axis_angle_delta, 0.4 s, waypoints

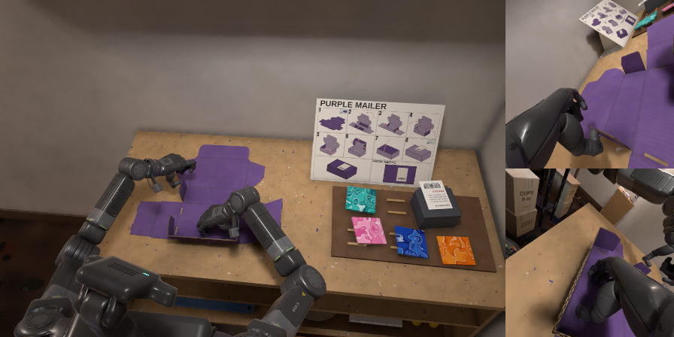R 495 -35 17, 1 0 -100, 1 100 0, 63, tips 16 8 124, 21 88 125, 4 84 125, -13 86 122, -28 88 109. L 678 104 73, 19 -19 -96, -68 68 -27, 26, tips 19 -19 106, 16 -76 107, 6 -43 74, -10 -40 66, -21 -39 60. Base. Camera -199 -300 1241, 62 11 -77, 12 -99 -5

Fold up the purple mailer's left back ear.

right position: -0.2 -0.5 -1.6; rotation: -0.86 0.50 -0.05 1.4; gripper: 5.9; thumb: -0.1 0.3 0.0; index: 0.0 -0.3 0.0; middle: 0.0 0.1 0.1; ring: 0.0 0.0 0.0
left position: 0.2 -4.7 -3.0; rotation: 0.61 0.77 0.18 0.9; gripper: 3.0; thumb: -0.1 0.5 0.1; middle: 0.0 0.0 0.0; ring: 0.0 0.0 0.0; little: 0.0 -0.1 -0.1
base: 0.0 0.0 0.0
